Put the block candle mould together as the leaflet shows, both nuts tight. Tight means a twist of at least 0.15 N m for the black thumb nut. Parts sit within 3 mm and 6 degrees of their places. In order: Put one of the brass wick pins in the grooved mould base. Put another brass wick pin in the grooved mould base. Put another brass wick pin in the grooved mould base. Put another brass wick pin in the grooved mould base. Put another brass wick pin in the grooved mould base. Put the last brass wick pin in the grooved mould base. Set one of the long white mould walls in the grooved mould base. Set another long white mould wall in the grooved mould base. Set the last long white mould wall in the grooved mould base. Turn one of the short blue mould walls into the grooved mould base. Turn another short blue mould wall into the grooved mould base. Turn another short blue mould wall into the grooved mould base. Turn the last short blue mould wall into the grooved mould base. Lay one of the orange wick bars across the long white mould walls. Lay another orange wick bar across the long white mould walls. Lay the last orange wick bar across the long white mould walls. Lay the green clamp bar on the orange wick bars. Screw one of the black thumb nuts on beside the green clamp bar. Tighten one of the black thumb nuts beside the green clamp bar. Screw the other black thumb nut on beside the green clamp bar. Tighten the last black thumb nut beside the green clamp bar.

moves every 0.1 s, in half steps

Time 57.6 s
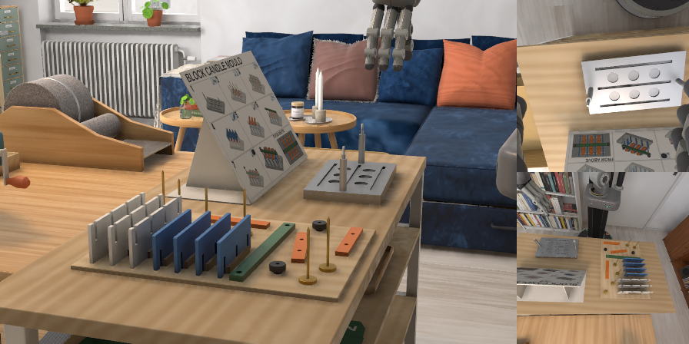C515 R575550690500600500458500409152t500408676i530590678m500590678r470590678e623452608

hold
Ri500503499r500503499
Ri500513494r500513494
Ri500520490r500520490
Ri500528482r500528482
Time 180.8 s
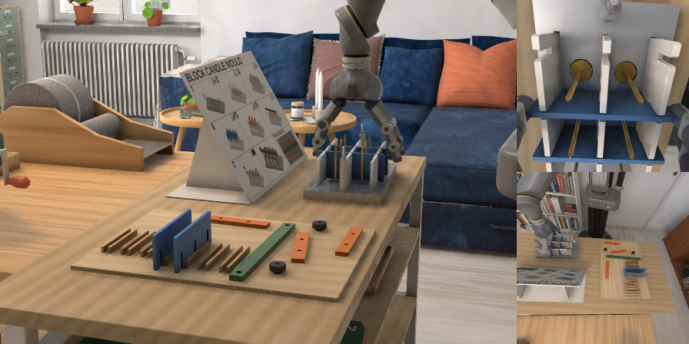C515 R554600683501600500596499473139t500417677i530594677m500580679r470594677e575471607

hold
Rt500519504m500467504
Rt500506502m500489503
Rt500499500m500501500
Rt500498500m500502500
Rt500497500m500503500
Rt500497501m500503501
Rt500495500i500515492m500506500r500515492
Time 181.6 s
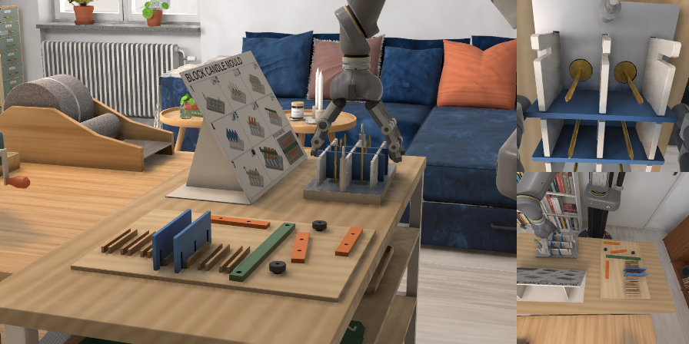C515 R554600683502600500596498473149t500412677i530594677m500584679r470594677e575471607

Ri500520489m500505499r500520489
Rt500497499i500523485m500504499r500523485
Ri500516489r500516489
R500496500i500511491r500511491
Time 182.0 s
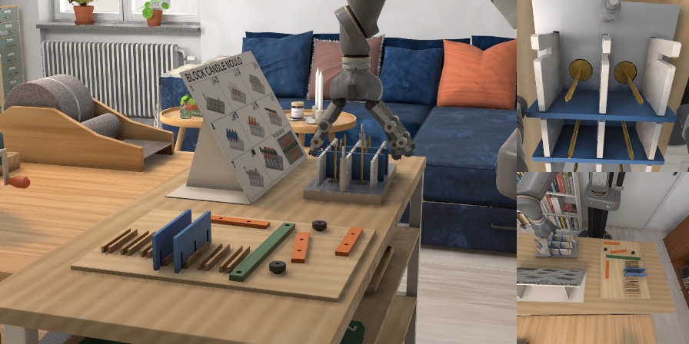C515 R554600683502600500596498473152t500408676i530620661m500590678r470620661e575471607

R500478500i500507495r500507495
R498456496
R487444474500492500500
R478444450500484500500i500501499r500501499
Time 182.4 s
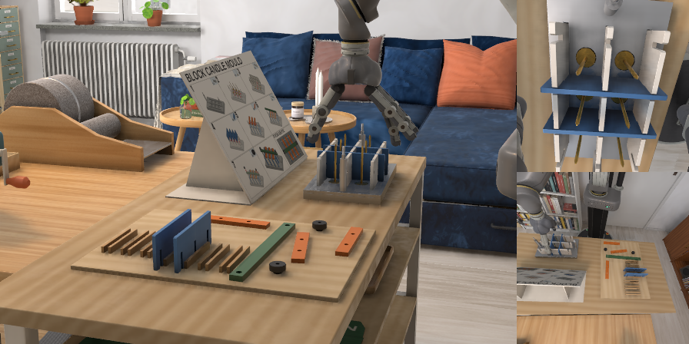C515 R552591679501600500597499477152t500408676i530624658m500590678r470624658e579467603

R468462427500476500500
R459484410500470500500
R455496405500468500500
R452498406498470499500
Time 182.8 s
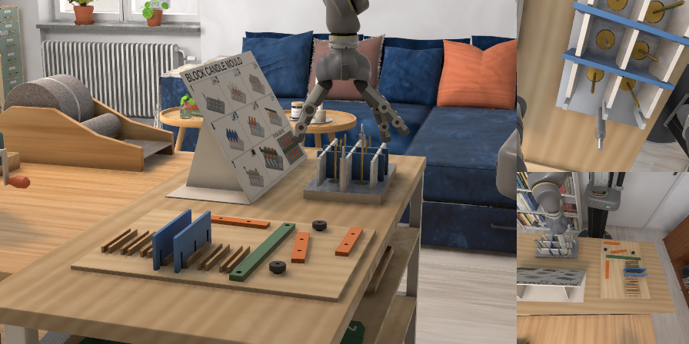C515 R543587659501600501600499499152t500408676i530624657m500590678r470624657e586461592

R452500406498470499500
R452502406498468499500
R450498407500468500500
R449498408500468500500
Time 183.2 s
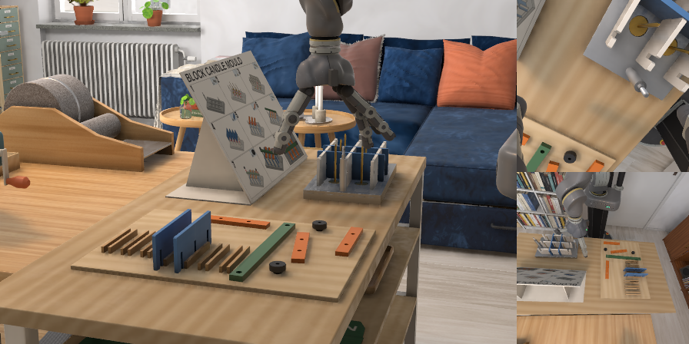C515 R533587641501600501598499520152t500408676i530624657m500590678r470624657e588458584

R446500409500468500500
R443500410498468499500
R445498411498468499500
R442498412499468502500
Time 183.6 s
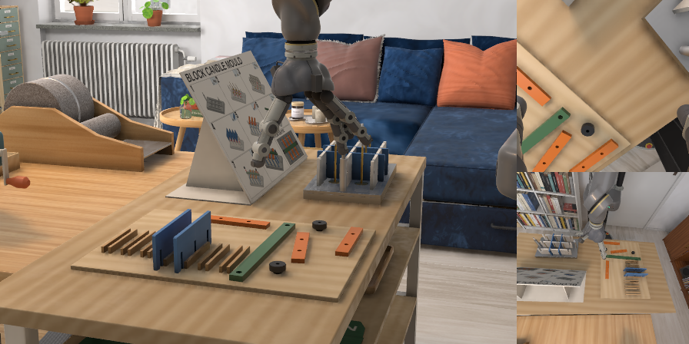C515 R521586621502600501590498544152t500408676i530624657m500590678r470624657e588459578

R442500412499468502500
R440500415499468502500
R438500416499468502500
R438498416500468500500
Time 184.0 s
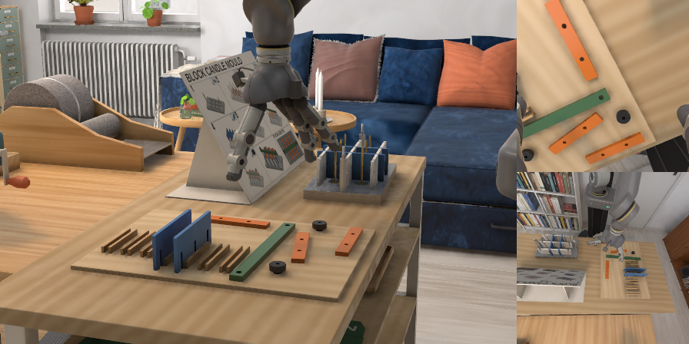C515 R506586599501600502574498567152t500408676i530624657m500590678r470624657e584461572

R438500416498470499500
R435500417497470501500
R433498420499468502500
R433498420499468502500
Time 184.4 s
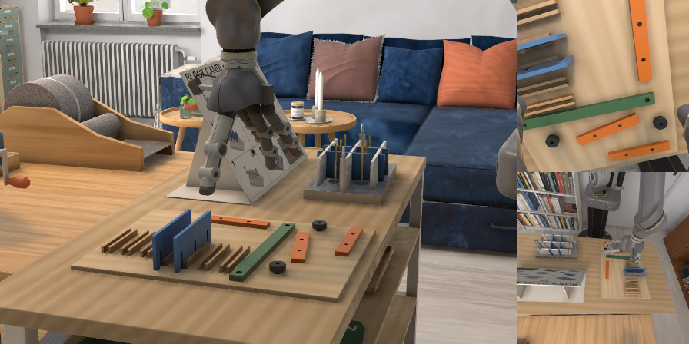C515 R491586581501600502555498583152t500408676i530624657m500590678r470624657e577467566

R433500420499468502500
R433504425499470502500
R436520431499472502500
R446536441499476502500
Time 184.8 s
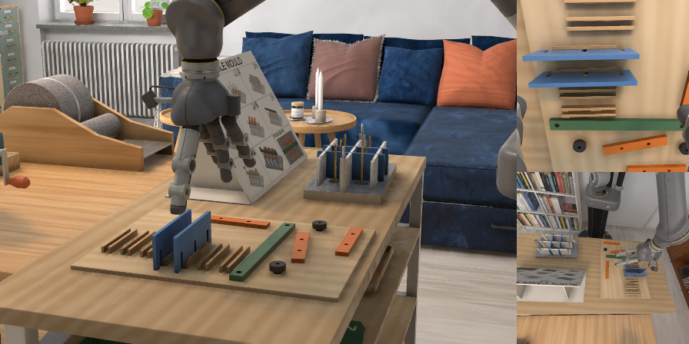C515 R477589564501600502535498594152t500408676i530624657m500590678r470624657e567476561

R469544466499486502500
R489542487
R498526499499500502500
hold
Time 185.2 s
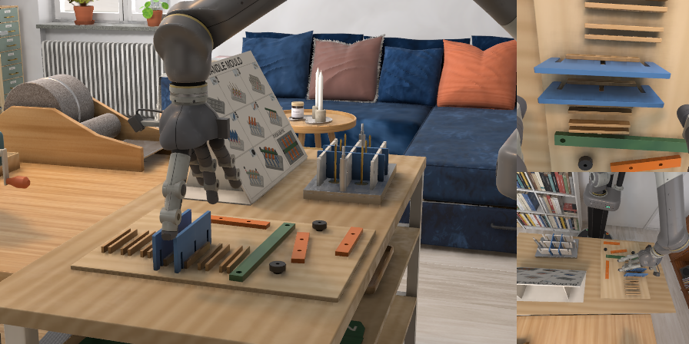C515 R474596561500600502531498595152t500408676i530624657m500590678r470624657e562483559

hold
hold
hold
R501512503
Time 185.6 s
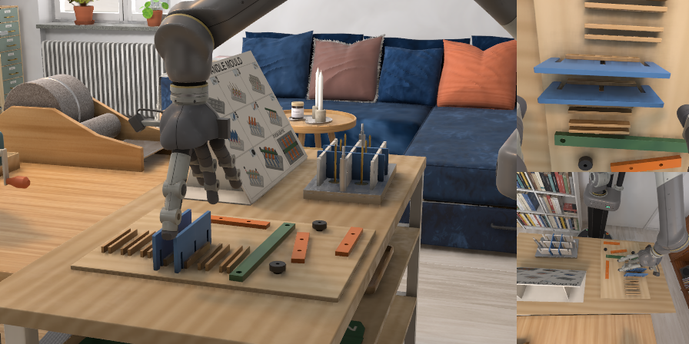C515 R474596561500600501531499595152t500408676i530624657m500590678r470624657e562482559

R501526503
R500530500
R501528498
R500520500
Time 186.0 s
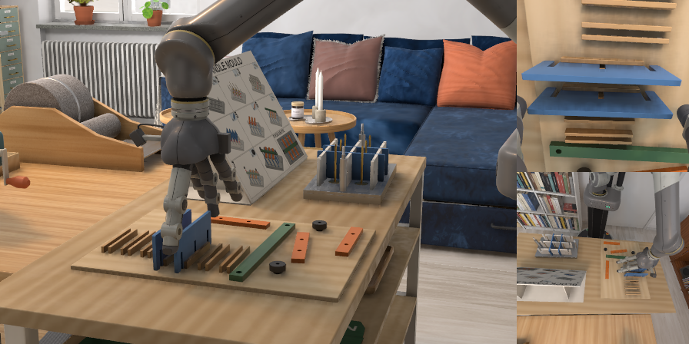C515 R474603561500600501531499595152t500408676i530624657m500590678r470624657e560485559

R500512500
hold
hold
hold
Rt500508500m500492500
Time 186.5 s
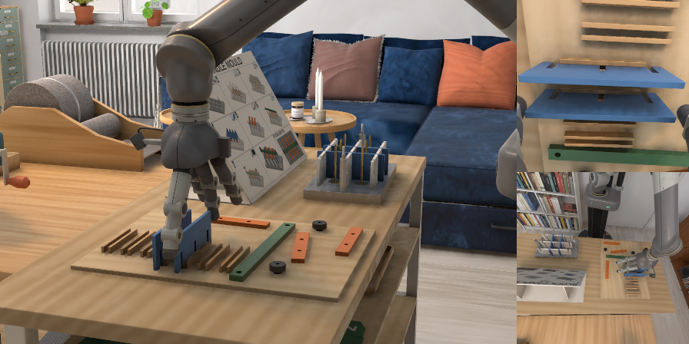C515 R474604561500600501531499595152t500408676i530624657m500590678r470624657e560485559

Rt500508501m500496501
Rt500510504i500496504m500484505r500496504
Rt500503499i500501500m500497499r500501500
Rt500500499m500502499
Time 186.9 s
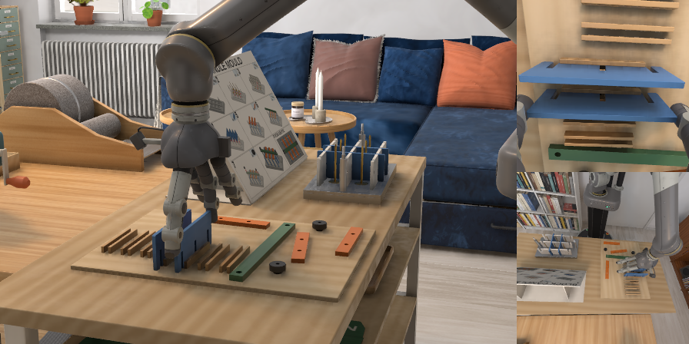C515 R474604561500600501531499595144t500415677i530624658m500583679r470624658e560485559

Rt500508502i500499500m500488503r500499501
Rt500518505i500495504m500470506r500495504
Rt500525505i500492507m500458505r500491507
R501490503t500525505i500493506r500491507
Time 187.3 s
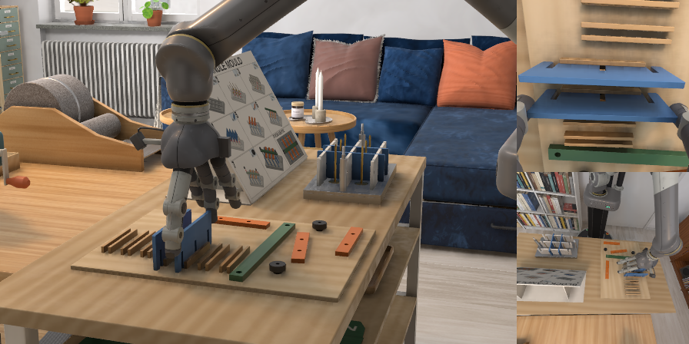C515 R474604561500600501531499595141t500417678i530616664m500581680r470619662e560485559

R501470503t500526504i500494504m500459503r500492506
R505450512500504500500i500495504r500492505
R513436530500510500500i500497502r500492505
R524440560498516499500r500492505
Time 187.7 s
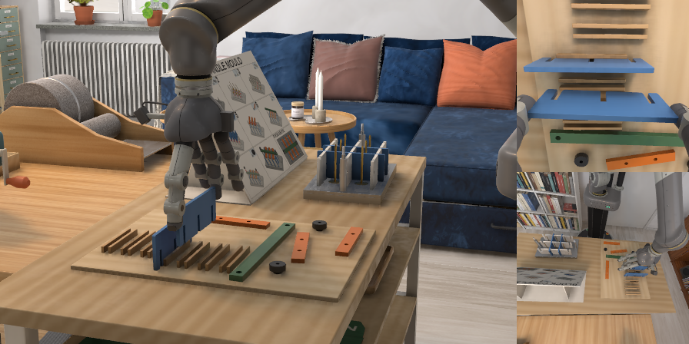C515 R476592566500600501536499593140t500418677i530608670m500581680r470608670e564480560

R534458586498524499500r500492505
R538476598501528498500i500498501r500492505
R540484599501530498500
R541486597500530500500i500497502
